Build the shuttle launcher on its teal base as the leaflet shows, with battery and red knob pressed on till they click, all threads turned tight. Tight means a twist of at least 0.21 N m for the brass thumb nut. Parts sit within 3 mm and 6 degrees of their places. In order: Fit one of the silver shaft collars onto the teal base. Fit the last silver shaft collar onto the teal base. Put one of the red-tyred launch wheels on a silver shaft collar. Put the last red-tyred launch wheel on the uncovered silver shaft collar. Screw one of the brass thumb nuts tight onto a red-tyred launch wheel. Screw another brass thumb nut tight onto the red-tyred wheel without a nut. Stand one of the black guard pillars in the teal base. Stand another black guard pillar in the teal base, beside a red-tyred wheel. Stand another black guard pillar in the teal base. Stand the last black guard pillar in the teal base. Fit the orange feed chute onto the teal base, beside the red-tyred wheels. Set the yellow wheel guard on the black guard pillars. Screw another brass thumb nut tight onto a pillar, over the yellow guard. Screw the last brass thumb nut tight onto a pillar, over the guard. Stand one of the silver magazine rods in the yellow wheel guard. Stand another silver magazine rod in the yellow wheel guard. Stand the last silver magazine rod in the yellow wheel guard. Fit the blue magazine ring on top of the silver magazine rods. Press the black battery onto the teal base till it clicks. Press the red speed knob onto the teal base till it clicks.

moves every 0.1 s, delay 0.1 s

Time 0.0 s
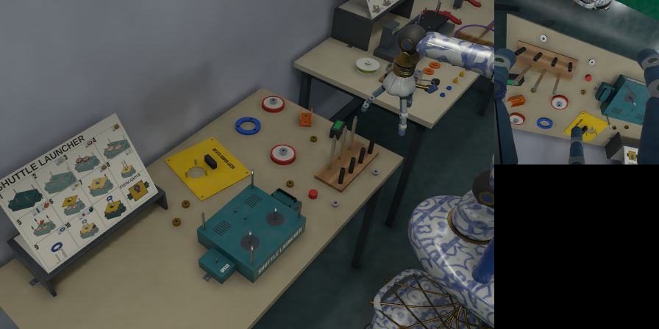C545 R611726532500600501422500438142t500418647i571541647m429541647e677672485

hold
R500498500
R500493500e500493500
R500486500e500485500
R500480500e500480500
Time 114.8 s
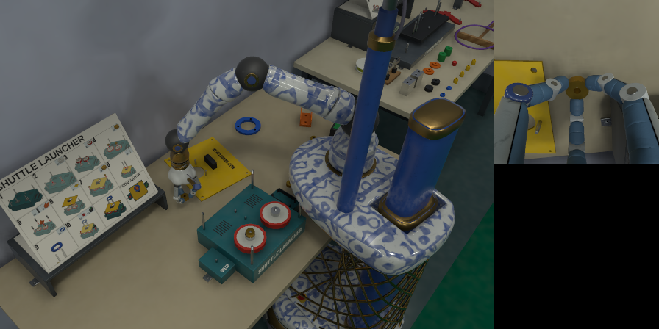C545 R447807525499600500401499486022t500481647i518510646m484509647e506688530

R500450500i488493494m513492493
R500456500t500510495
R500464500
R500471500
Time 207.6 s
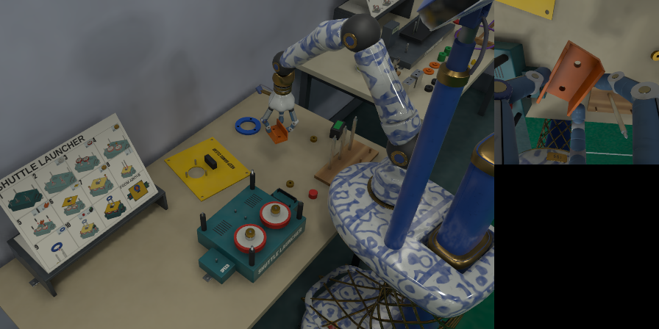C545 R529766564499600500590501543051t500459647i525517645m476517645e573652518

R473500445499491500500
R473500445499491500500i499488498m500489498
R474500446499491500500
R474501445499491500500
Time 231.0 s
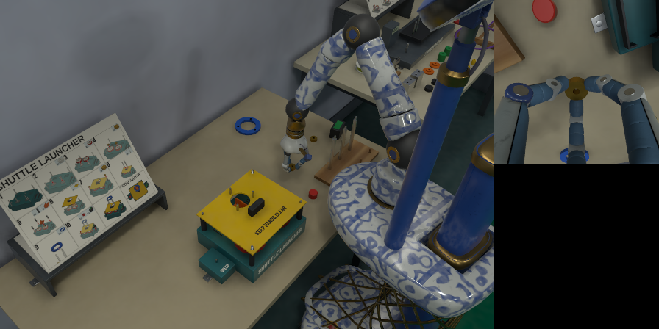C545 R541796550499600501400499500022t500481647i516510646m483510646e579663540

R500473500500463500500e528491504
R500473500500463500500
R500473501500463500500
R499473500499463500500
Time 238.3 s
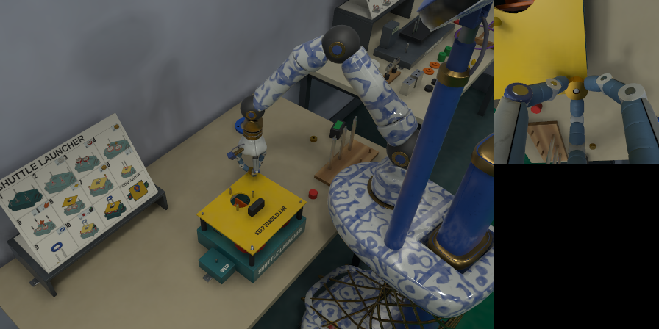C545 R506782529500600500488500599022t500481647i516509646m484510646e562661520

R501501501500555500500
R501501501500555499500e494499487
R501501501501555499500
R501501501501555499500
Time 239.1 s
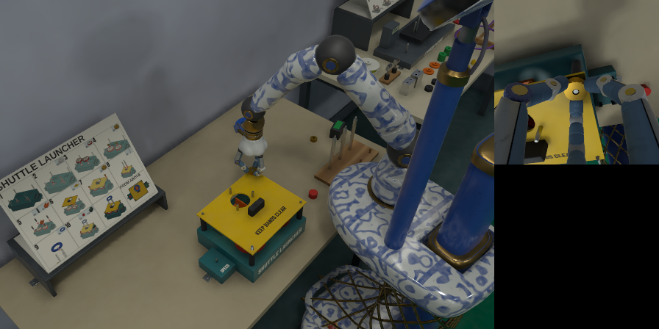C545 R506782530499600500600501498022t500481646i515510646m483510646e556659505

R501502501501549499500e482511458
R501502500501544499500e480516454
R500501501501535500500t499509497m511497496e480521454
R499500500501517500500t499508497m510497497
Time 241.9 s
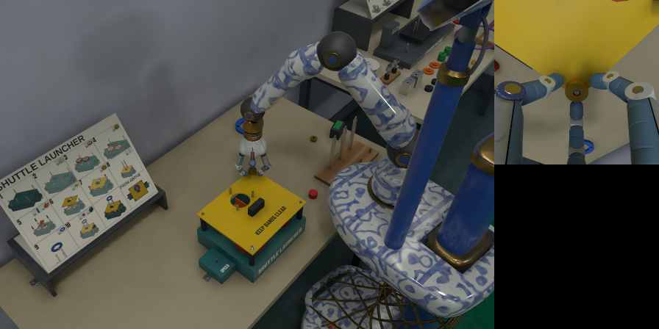C545 R506782529500600500409500542037t500474647i523513647m477513647e558660510

R500500500499445500500
R500500500500446501500
R501500500500446501500
R500499500499445500500
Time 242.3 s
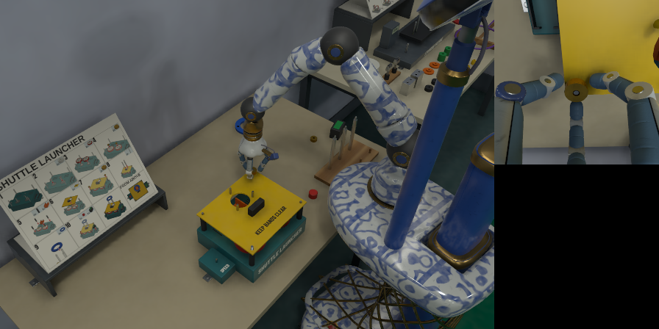C545 R506782529500600500408500460037t500474647i523513647m477513647e560660517

R500499500499445500500
R500500500500446500500
R500500500500446500500
R500500500499446501500e505505513
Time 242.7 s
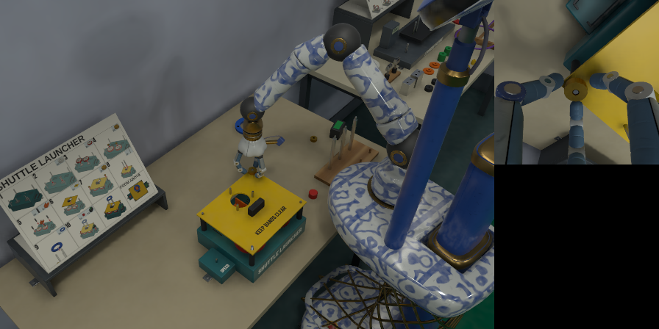C545 R506782529501600500470500405037t500474647i523513647m477513647e563662525

R501500500499446501500
R501500500500445500500
R500500500500445500500
R500500500500445501500
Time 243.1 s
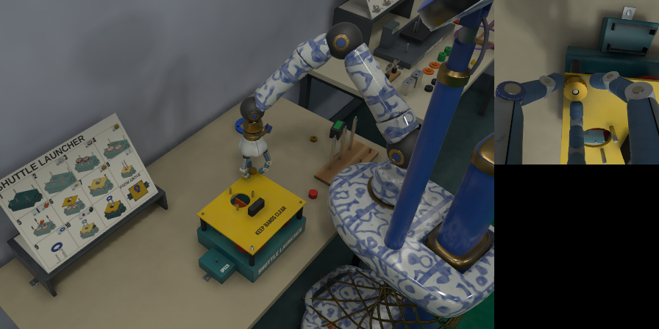C545 R506782529501600500560500420037t500474647i523513647m477513647e566666533

R500500500499446501500e509512521
R500500500499445500500
R500500500500446500500
R500500500500456501500
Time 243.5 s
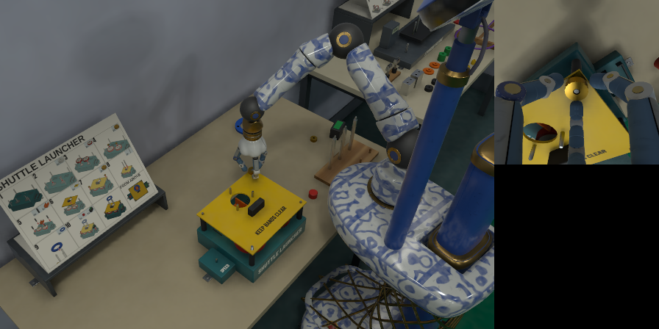C545 R506782529501600500598499482037t500474647i523513647m477513647e569670540

R500499500500478501500
hold
hold
R500500500500502500500t500502500i498499500m503499500
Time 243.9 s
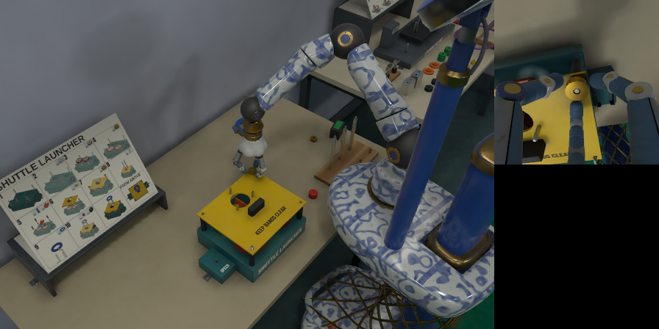C545 R506782529500600501599500512037t500474647i523513647m477513647e570672543

R501500500500503500500t500505500i496497500m505497500
R500500500500503500500t500505500
R500500500500504500500t500505500i496497500m505497500
R500500500500507500500t500505500i496498500m505497500
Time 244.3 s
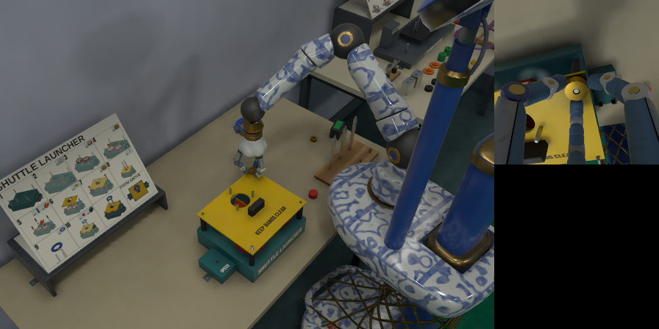C545 R506782529500600501600500507027t500479647i519511647m482510647e570671542

R500499500500513500500t500501500i496498500m505497500
R500500500499530500500t500502499i498499499m503498499
R501500500500546500500t500505497i493497496m506496496
R501500500500552500500t500509496i489495495m510493494
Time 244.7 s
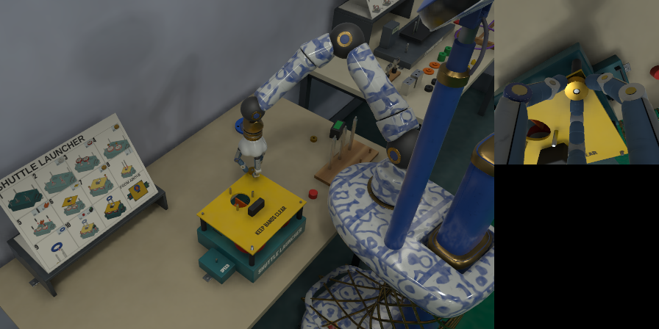C545 R506782529500600500596500473025t500479647i518510647m483510648e570670541

R500500500500554500500t500510496i489494495m511493494
R500499500500554499500
R500499500500554499500i490495495
R500500500500554500500
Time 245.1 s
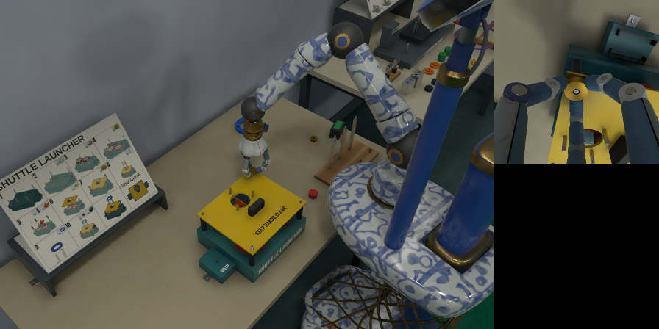C545 R506782529500600500545500411023t500480646i517509646m484509647e567666533

R501500499500554500500
R501499500500554499500
R500500500500554499500
R501500500501554499500
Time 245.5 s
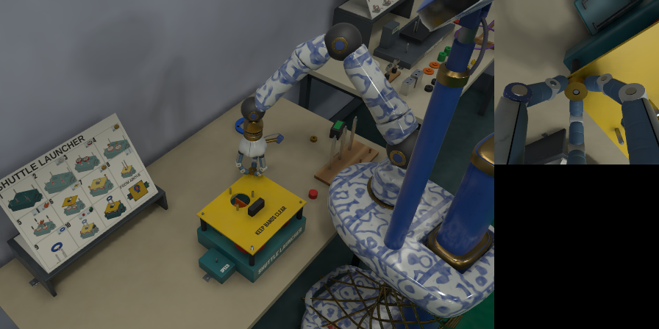C545 R506782529499600500464499407022t500480646i517510646m484509647e564662526

R501499499501553499500
R501500499500554500500
R501500500500554500500
R501499499500554499500
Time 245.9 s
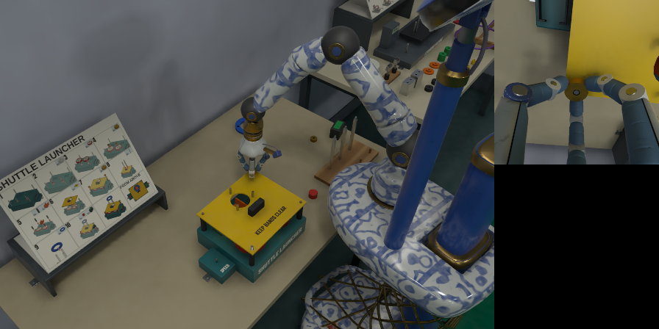C545 R506782529499600500407499465022t500481646i516510646m483510647e561660518

R500500499500553499500
R500500499500553500500
R501500499500554500500i491493496m512492494
R501500499500553499500
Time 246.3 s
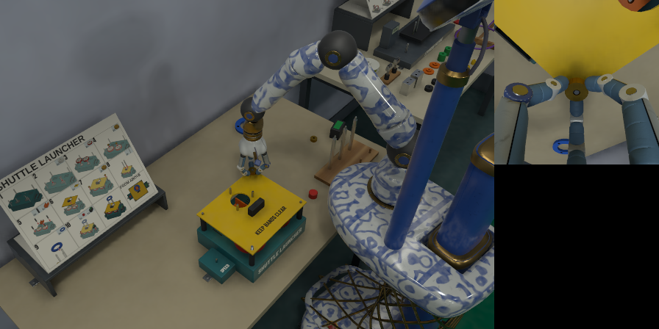C545 R506782529500600500411500545023t500481646i516510646m483510647e558660511

R500500499501553499500
R500500499501554500500
R500500499500554500500
R500500499500554500500
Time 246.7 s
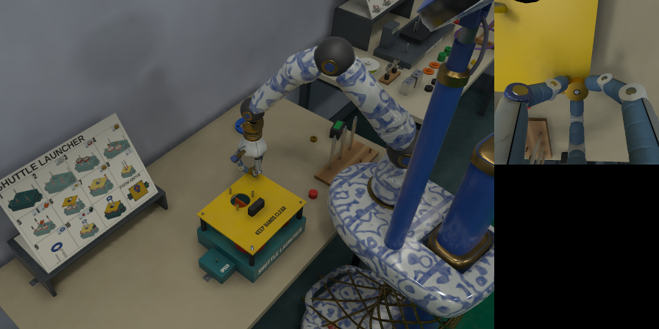C545 R506782529500600500484500599023t500481646i517510646m484510647e555660503

R500500500500553499500
R500500500500554499500
R500500499501554500500
R500500499501554500500
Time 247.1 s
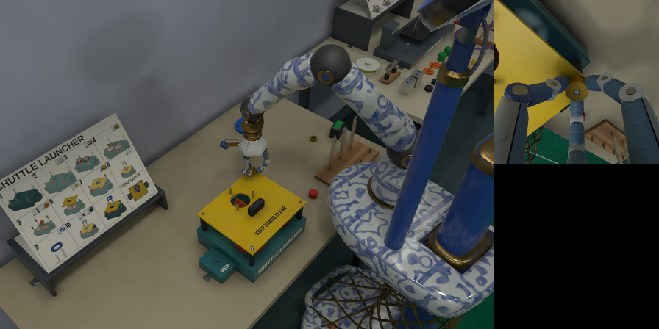C545 R506782529500600500554500584023t500481646i517510646m484510647e553661498

R500500500500553499500
R500500500500554499500
R500500500501554500500
R500500500501554500500
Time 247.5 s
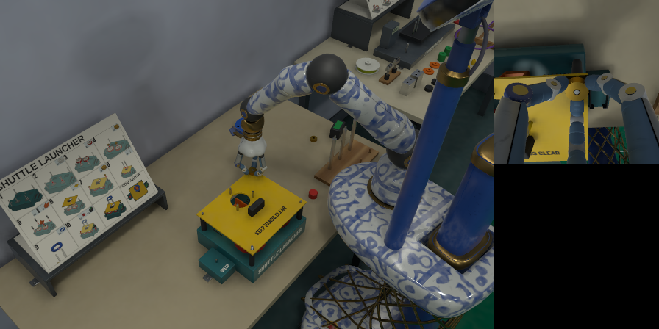C545 R506782529500600499599500517022t500481646i517509647m484510647e550663490

R500500500500553500500i489494494m510492494
R500500500500553500500
R501500500500550499500e490513477
R500500500500531499500
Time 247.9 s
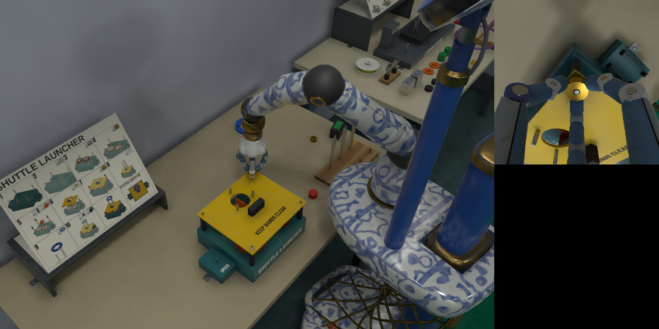C545 R506782529500600499574500432022t500480647i517509646m483509647e546668480

hold
R500500501500501500500
hold
Rt500507497i492495497m508494496
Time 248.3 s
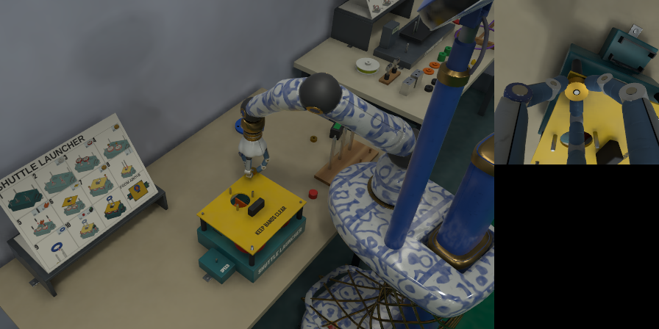C545 R506782529500600499567500426022t500481646i517510646m484509646e545669479

R500499500500499500500t500502499i497498499m503498499
R501499500500494500500t500499500i501500500m499500500
R501500500500475500500t500498500i501500500m499501500
R500500500500455501500t500498500i502501500m499501500
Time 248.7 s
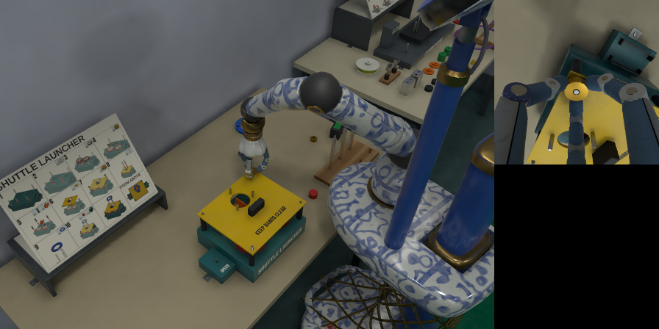C545 R506782529500600500579500439026t500479647i518510646m482510647e546668480

R500499500500446501500t500498500i502501500m498502500
R500499500500446500500t500496500i505503500m495503500
R500500500500446500500t500496500i504502500
R500500500500446501500
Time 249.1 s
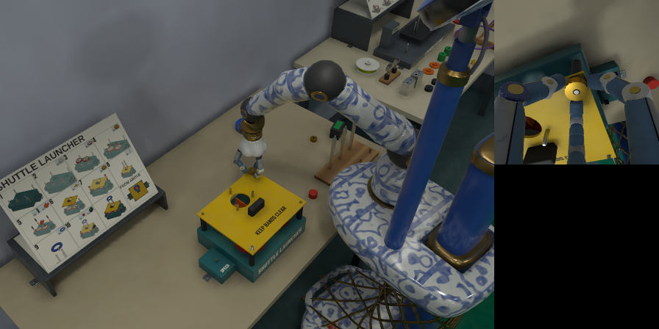C545 R506782529500600500600500507032t500476647i521512646m479512647e548665486

R501499500500445501500
R501499500500445500500
R500500500499445500500
R499500500499446500500
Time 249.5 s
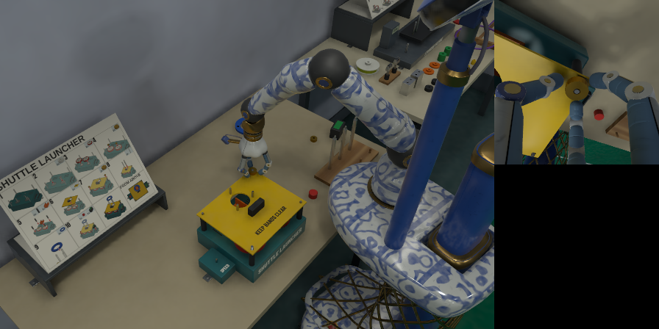C545 R506782529500600500560500580037t500474647i523513647m477513647e551662493

R500499501499445501500
R501499500499446501500
R501500500500446500500
R500500500500446500500
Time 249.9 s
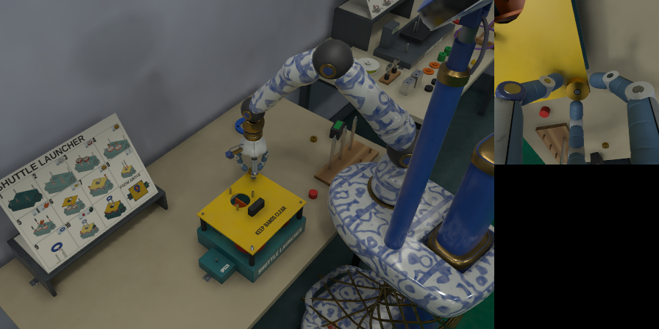C545 R506782529500600500480500598037t500474647i523513647m477513647e554660501

R499500500499446500500
R500500500499446500500e505500513
R500500500499445500500
R500499500499446500500
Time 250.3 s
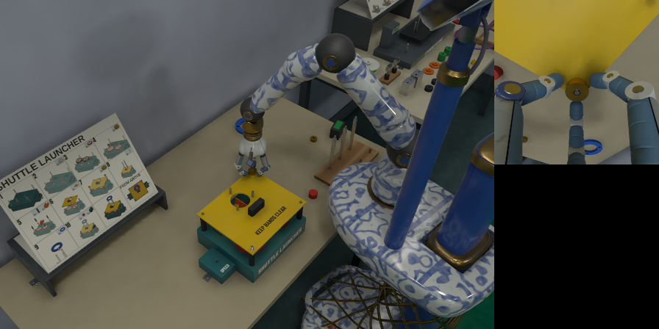C545 R506782529501600500408501540037t500474647i523513647m477513647e557660509

R501500500500446501500
R501500500500445501500
R500499500499446500500
R500500500499446500500
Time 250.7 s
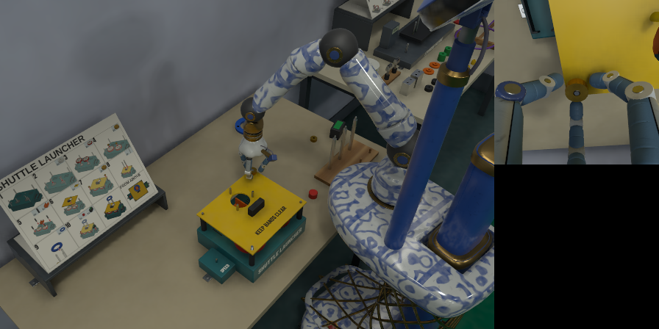C545 R506782529500600500405500468037t500474647i523513647m477513647e559660515

R500500500500445500500
R500500500500445500500
R500500500500446500500
R500500500499446501500
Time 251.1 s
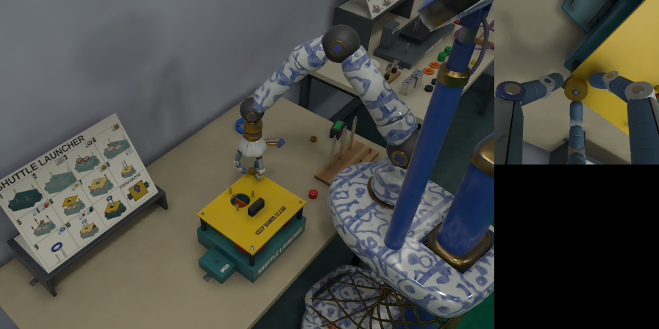C545 R506782529501600500462501408037t500474647i523513647m477513647e562662522

R500499500499446501500
R501500500500446500500
R501500500500445500500
R500500500500445501500
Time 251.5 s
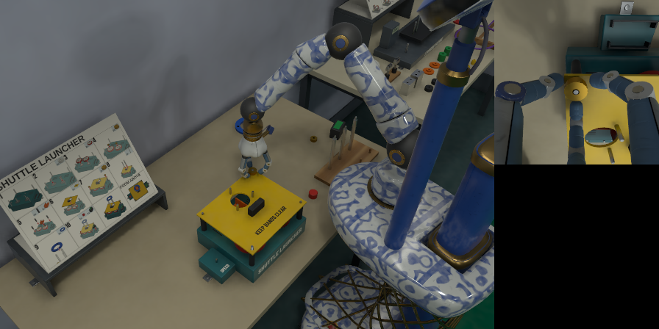C545 R506782529500600501544500410037t500474647i523513647m477513647e565664530

R500500500499446501500
R500500500499445500500
R500500500500446500500
R500500500500449501500
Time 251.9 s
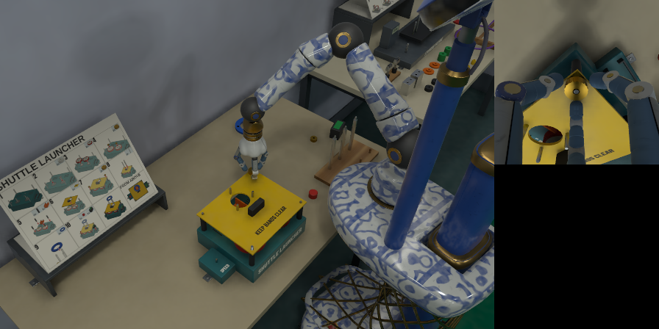C545 R506782529500600500596500474037t500474647i523513647m477513647e568668538

R500499500500469501500
R500499500500490500500
hold
hold
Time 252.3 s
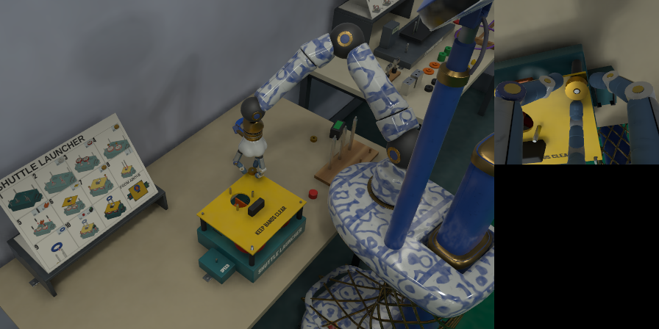C545 R506782529500600501599500512037t500474647i523513647m477513647e570671542

R500500500500502500500t500503500i498499500m503498500
R500501500500503500500t500505500i496498500m505497500
R500500500500503500500t500505500i496498500m505497500
R501500500500504500500t500505500i496498500m505497500
